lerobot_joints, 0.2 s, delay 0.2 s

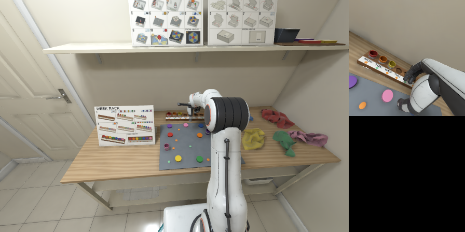R joints 5 31 90 -18 26 10, 786 -56 100, 2 0 -100, 98 -20 2, 62, tips 21 25 177, 34 108 178, 9 108 178, -14 57 94, -31 56 83. Torso joints 458. Base. Camera 28 149 736, 77 -7 -63, -9 -100 0
{"j1.pos": 4.7, "j2.pos": 30.6, "j3.pos": 89.7, "j4.pos": -18.0, "j5.pos": 25.9, "j6.pos": 9.6, "grip.pos": 45, "thumb_x.pos": 20.7, "thumb_y.pos": 24.6, "thumb_z.pos": 176.9, "index_x.pos": 33.8, "index_y.pos": 107.8, "index_z.pos": 178.0, "middle_x.pos": 9.1, "middle_y.pos": 108.0, "middle_z.pos": 177.7, "ring_x.pos": -14.1, "ring_y.pos": 57.2, "ring_z.pos": 93.8, "little_x.pos": -30.8, "little_y.pos": 56.2, "little_z.pos": 83.5, "t1.pos": 458.4, "forward.pos": 0.0, "left.pos": 0.0, "turn_left.pos": 0.0}

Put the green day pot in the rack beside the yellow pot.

{"j1.pos": 11.8, "j2.pos": 19.1, "j3.pos": 105.4, "j4.pos": -3.3, "j5.pos": 21.2, "j6.pos": -8.4, "grip.pos": 45, "thumb_x.pos": 20.8, "thumb_y.pos": 24.7, "thumb_z.pos": 177.0, "index_x.pos": 33.7, "index_y.pos": 107.4, "index_z.pos": 178.0, "middle_x.pos": 9.1, "middle_y.pos": 107.5, "middle_z.pos": 177.7, "ring_x.pos": -14.2, "ring_y.pos": 57.2, "ring_z.pos": 93.9, "little_x.pos": -29.8, "little_y.pos": 55.2, "little_z.pos": 84.5, "t1.pos": 458.4, "forward.pos": 0.0, "left.pos": 0.0, "turn_left.pos": 0.0}
